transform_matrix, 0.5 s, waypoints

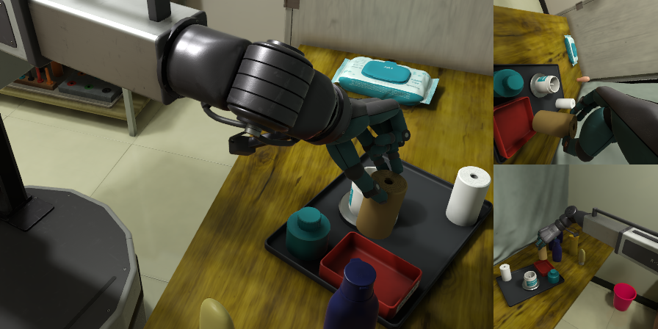R 788 81 181, 60 8 -80, -12 99 1, 37, tips 15 20 122, 24 72 123, 6 71 123, -8 28 65, -17 31 57. Base. Camera 908 -462 651, -38 66 -65, 87 50 0
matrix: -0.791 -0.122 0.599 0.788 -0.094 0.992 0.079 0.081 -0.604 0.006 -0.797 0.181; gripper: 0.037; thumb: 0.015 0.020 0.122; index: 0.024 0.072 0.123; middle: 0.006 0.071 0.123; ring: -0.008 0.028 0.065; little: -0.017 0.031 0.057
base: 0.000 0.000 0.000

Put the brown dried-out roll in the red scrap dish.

matrix: -0.791 -0.096 0.605 0.793 -0.077 0.995 0.057 0.068 -0.608 -0.001 -0.794 0.110; gripper: 0.022; thumb: 0.016 0.036 0.118; index: 0.023 0.063 0.122; middle: 0.006 0.064 0.121; ring: -0.008 0.029 0.064
